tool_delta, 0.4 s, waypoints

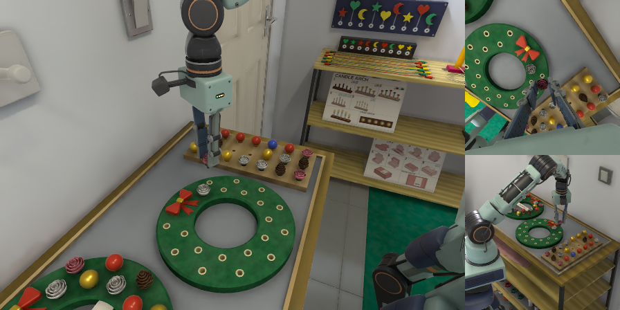R -51 355 489, -1 100 0, -62 -1 78, 27. Base. Camera 471, 1 59 81, 100 -1 0

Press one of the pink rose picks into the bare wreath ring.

R499500515500500500490 B500500500
